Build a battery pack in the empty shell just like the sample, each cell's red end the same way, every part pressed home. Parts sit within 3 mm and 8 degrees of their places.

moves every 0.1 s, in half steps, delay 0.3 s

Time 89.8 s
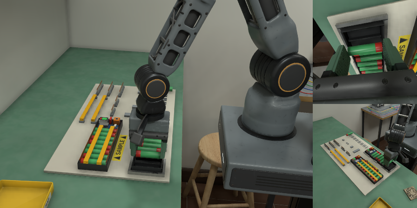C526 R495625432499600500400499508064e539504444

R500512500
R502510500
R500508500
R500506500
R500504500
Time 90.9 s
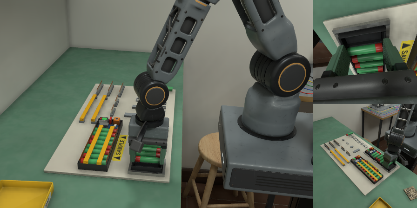C526 R494629431499600500400499508064e536506442

hold
hold
hold
R501490504
R500474508
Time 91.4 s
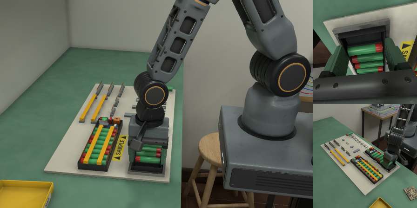C526 R494629431499600500400500508070e536506443

R502466529500500502505
R508470565
R510480592
R510492602
R512500606
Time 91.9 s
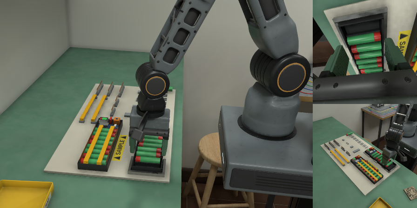C526 R495623436499600499400499508070e540503445

R511500608502500498500
R511500608
R511500608
R513500609
R511502608
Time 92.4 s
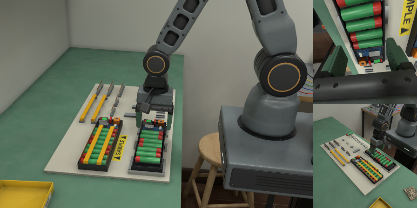C526 R498622465499600499400499508075e544501458

R511502608
R511500608
R511500608
R511502610
R511502610
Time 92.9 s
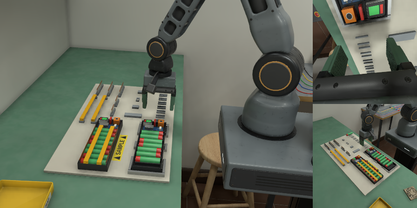C526 R502622498499600499400499508075e545503473

R511500610
R511500610
R511502610500500500500
R510504606
R509510598
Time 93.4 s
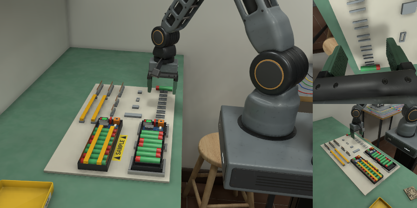C526 R505622528499600500400499508075e545508488

R508518575
R504526544
R500524518
hold
hold
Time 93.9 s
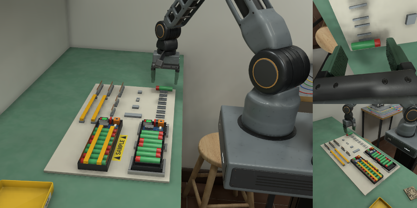C526 R508625551499600499400499508075e544517500

hold
hold
R500508500
R500516500
R500518500
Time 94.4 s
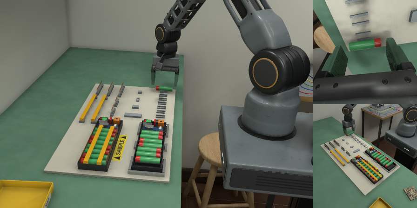C526 R508627551499600500400499508075e543518501

R500516500
hold
hold
R500500500500500500460
R500500498500500500460
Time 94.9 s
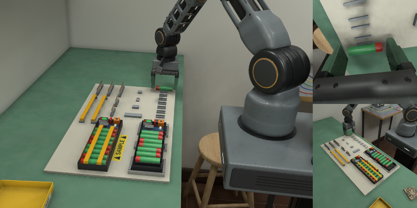C526 R508631551499600500400499508075e542520503

R500500500500500500460
R500500500500500500460
R500500500500500500460
R500500500500500500490
R500500500500500500490
R500500500500500500490
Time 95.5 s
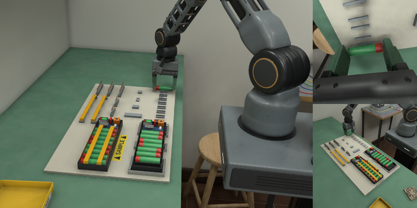C526 R508631551499600500400499508064e542520503

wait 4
R500480498
R500462492
R496450469
R494452440
R490468415
R489490400
R488500396
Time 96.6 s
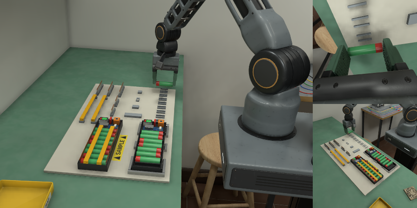C526 R508624548499600500400499508064e544515498

R490500394
R490498394
R488500394
R488500394
R490500396
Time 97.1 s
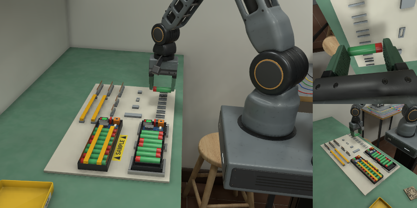C526 R504620518499600500400499508064e546504480

R488500396
R488500394
R488500394
R488500396
R488500396
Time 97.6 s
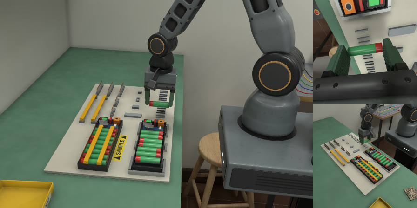C526 R501620489499600500400499508064e546500467

R488500394
R488500394
R486500395
R486500395
R488500396
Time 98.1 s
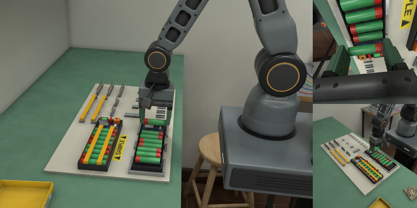C526 R498620459499600500400499508064e546500455

R489506402
R488514414
R491522443
R495526473
R498516491
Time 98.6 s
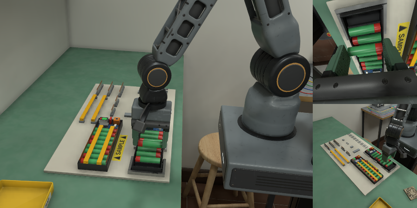C526 R495621432499600500400499508064e542502444

R498504498500500500500
R500500500
hold
hold
R500506500
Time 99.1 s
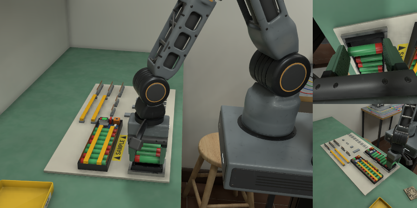C526 R494625426499600499400499508064e539504441

R498512500
R498514500
R500512500
R500510500
R500510500
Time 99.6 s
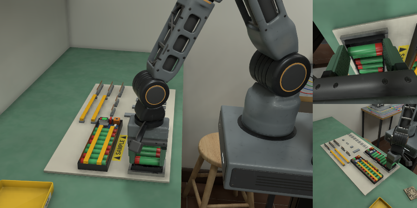C526 R494627426499600500400500508064e537505441

R500506500
R500504500
hold
hold
hold
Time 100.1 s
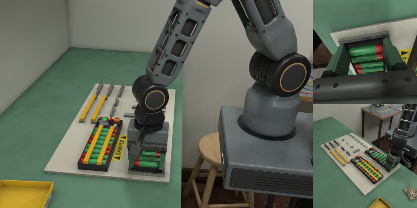C526 R494629426499600500400499508064e535506440

R500500500500500500510
R500500500500500500506
hold
hold
hold
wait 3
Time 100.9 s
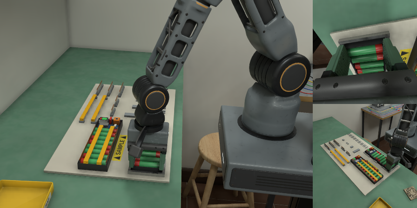C526 R494629426499600500400499508064e536506440

R500496500
R499482504
R495466513500500500460
R484466540500500500460
R472474568500500500460
R464486589
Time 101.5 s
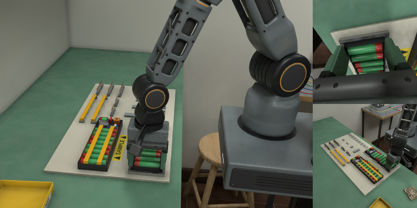C526 R494626426499600500400499508070e538504442

R461496596500500498460
R460500598502500498468
R460500598502500500500
R462502599
R460502598
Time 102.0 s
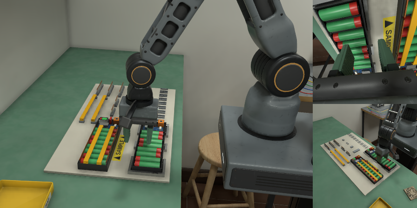C526 R486622445500600499400500508043e537504450

R460502598
R460500598
R460500600
R460502598
R464504591
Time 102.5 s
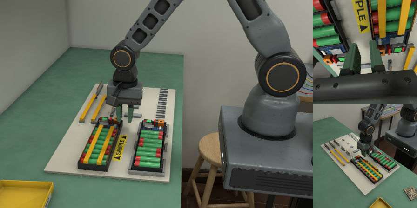C526 R474622475499600499400500508020e530510465

R468508579
R477514555
R486520530
R496514511
hold
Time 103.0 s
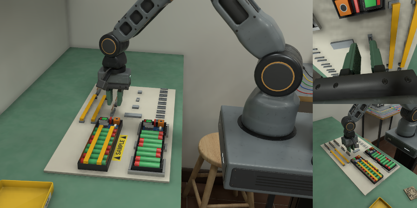C526 R465623500499600499400500508020e524518476

hold
hold
R498508500500500500490
R498516500
R498518498
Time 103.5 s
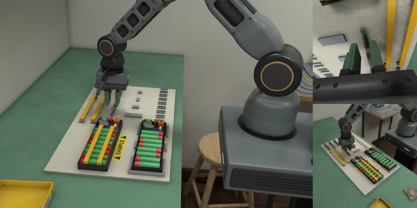C526 R464625502499600500400499508020e523519477

R500514498
R502508500
hold
R500500500
R500500500500498500490
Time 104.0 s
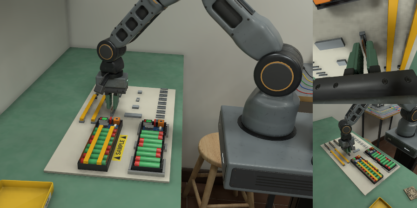C526 R464629502499600500400499508010e521521478

hold
R500500500
hold
hold
hold
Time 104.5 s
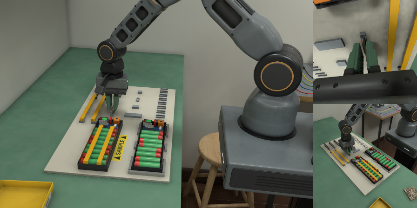C526 R464629502499600500400499507007e521521478

R500480500
R505460495
R525450476
R547454456496502499500
R565472439494502501500
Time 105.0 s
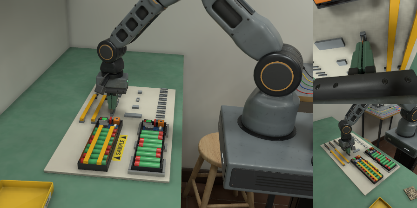C526 R464626502499600500400499507000e523519477

R575490431494500501500
R580498426492500498500
R582500425492500498500
R580500426492500500500
R579500428492500500500
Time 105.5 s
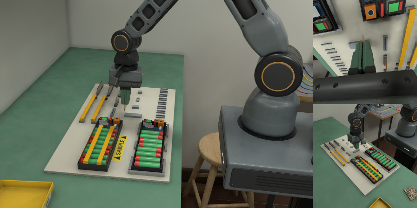C526 R480618487499600496400499507000e537506468

R575502431492500500500
R567506438494500499500
R545514458496500499500
R523520478
R510514492
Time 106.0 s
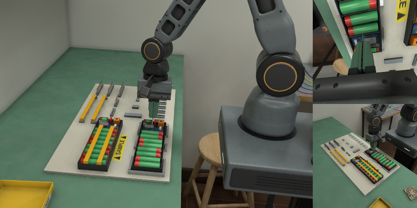C526 R501618467498599489400499508000e549498460

hold
hold
hold
hold
hold
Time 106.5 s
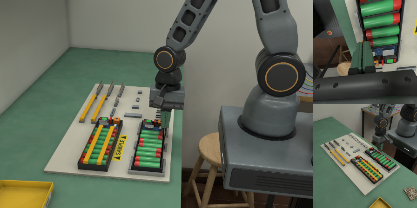C526 R506621463498599488400499508000e549499460

R500502500
R498508500
R498510500
R500510500
R500512500
R500510502
R499504504
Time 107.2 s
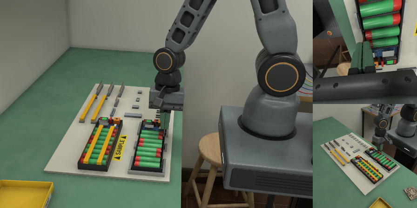C526 R506623462498599488400499508000e547499460

R500502502502500498500
R500504500509500498500
R500506498515500499500
R500508498514500501500
R498510498512500500500
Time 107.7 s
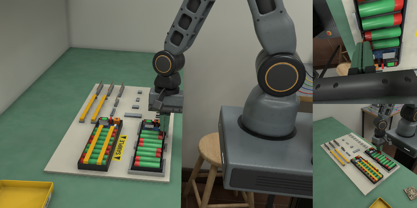C526 R505625463499599489400500508000e545500460

R498510498
R498510500
R500508500
R500506500
hold
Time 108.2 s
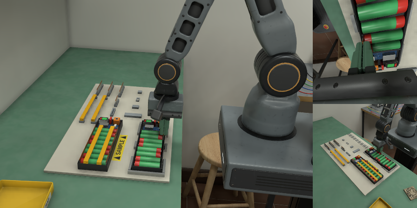C526 R505627462499600499400499508000e542501458

hold
R500500500502500500510
R500500500502500500508
R500500500500500500500
hold
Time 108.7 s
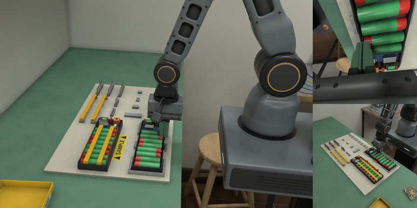C526 R505628462499600499400499508000e541502458

hold
hold
hold
R497486504
R496470509500500500513
R486468532
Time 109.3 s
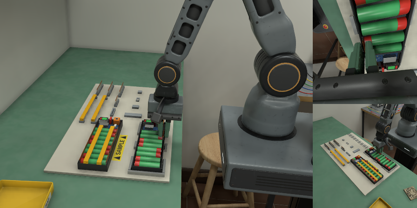C526 R505628462499600500400499508007e541502458

R472474560
R461486582
R458496590
R457500591
R457500593
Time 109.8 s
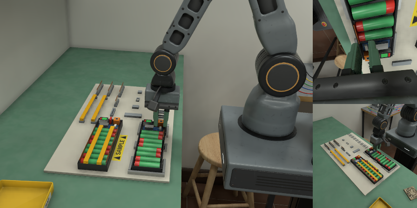C526 R501621472499600500400499508020e545501463

R457500593
R455502593
R455502593
R457502593
R457502593
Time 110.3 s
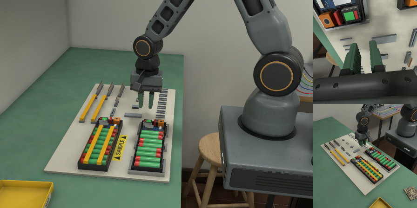C526 R489621498499600499400499508020e537507475

R455500593
R455500593502500500500
R457502593
R460504588
R462506578
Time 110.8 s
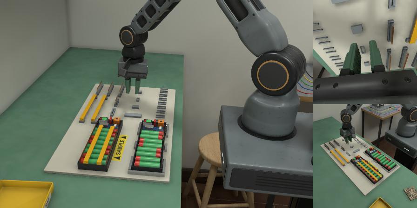C526 R477621524499600499400499508020e530518488

R473512554
R486520530
R494516511
hold
R498500500
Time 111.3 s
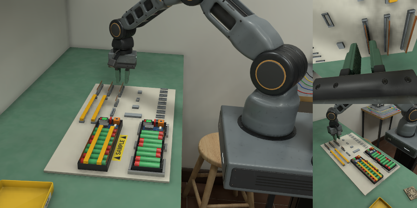C526 R468623544499600500400499508020e524532497

hold
R500500500500500500490
R500506500
R500514498
R498518498
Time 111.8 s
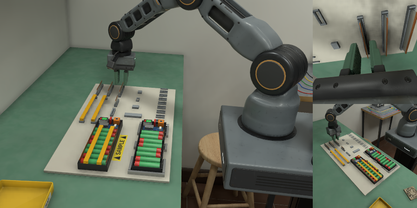C526 R467625545499600500400499508020e524533498

R498516500
R500510500
hold
hold
R500500500500500500490
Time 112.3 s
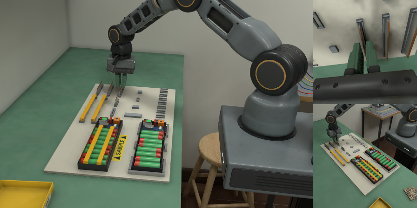C526 R467628545499600500400499508010e523534498

hold
hold
hold
hold
hold
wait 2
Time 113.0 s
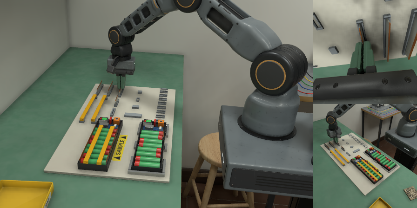C526 R467629544499600500400499508001e523534498

R500482500
R501462494
R508452471
R513454443
R518470420498500500500
R523488405
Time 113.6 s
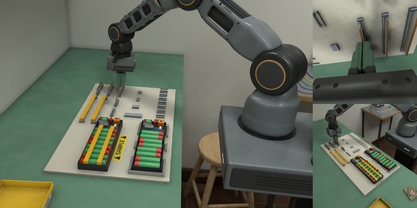C526 R468623543499600500400499508000e525529495

R524498399498500500500
R526498399
R526498399496500499500
R524500399
R524500399496500499500
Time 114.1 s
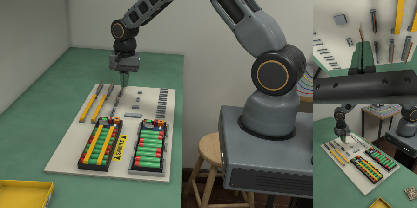C526 R472618522499600499400499508000e529517485

R524500399
R524500401
R526500401496500499500
R526500401
R524500401
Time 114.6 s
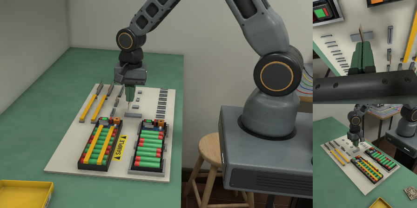C526 R480618491499600497400499508000e536506469

R521502406496500501500
R518506418
R513514445
R508518471
R502512490
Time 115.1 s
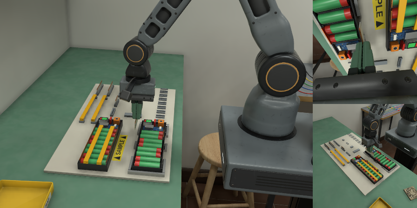C526 R487618464499600495400499508000e540502458

hold
hold
hold
hold
R500502500
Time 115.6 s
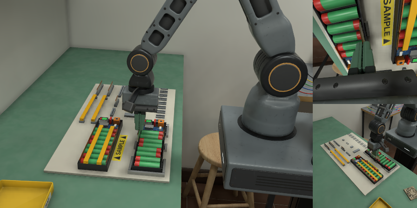C526 R488621458499600494400499508000e539503457

R498508500
R498510500
R498510500
R500510500
R502510500
R502506502
R499504504
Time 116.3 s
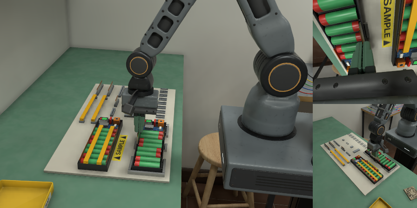C526 R488623458499600494400499508000e537504457

R500504502504500501500
R500506498508500500500
R500508498508500500500
R498510498
R500510498502500500500
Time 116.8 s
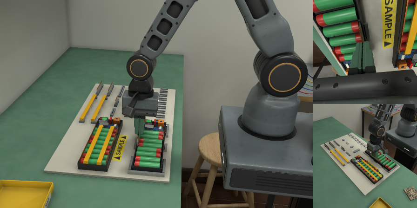C526 R488625458499600496400499508000e535505457

R500510500
R500508500
R500506500
hold
hold
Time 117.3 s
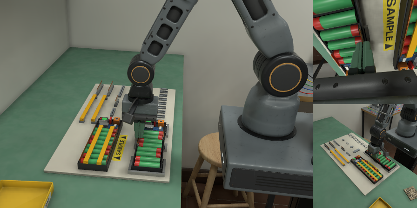C526 R488628458499600500400499508000e533506456

hold
R500500500500500500510
R500500500500500500508
hold
hold
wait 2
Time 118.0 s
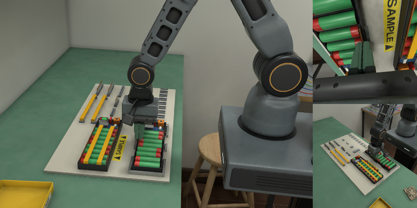C526 R488628458499600500400499508000e533506456

R500498502
R499482506
R495468513500500500513
R486470542
R472478570
R466490589
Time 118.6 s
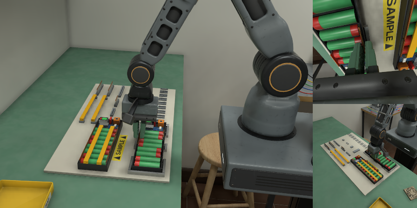C526 R488626458499600500400499508007e535506456

R467498595
R466500597
R465500597
R465502597
R464502599
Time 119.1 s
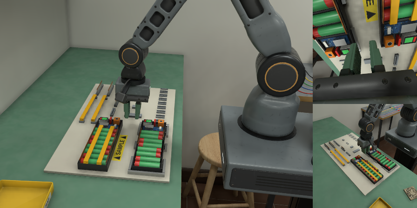C526 R481621478499600499400499508020e534507465

R464500599
R465500597
R465502597
R464502599
R464500599
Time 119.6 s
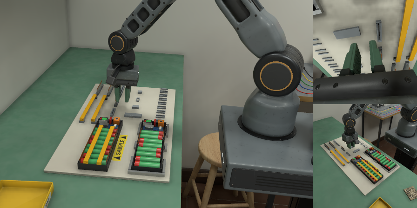C526 R470621508499600499400499508020e527517480

R463500597
R466504589
R470508578
R479514553
R488520528
